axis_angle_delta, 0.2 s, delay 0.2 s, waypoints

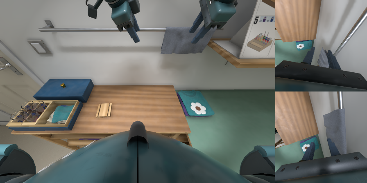R 510 -219 440, 46 3 -89, 89 1 46, 42. L 515 6 442, 44 -38 -82, 88 0 47, 42. Base. Head 0 48. Camera 108 0 557, 67 0 -74, 0 -100 0

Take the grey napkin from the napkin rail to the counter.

right position: 0.0 0.0 -0.1; gripper: 4.1
left position: 0.0 0.0 0.0; rotation: 0.60 0.32 -0.73 0.8
base: 0.0 -1.7 0.0
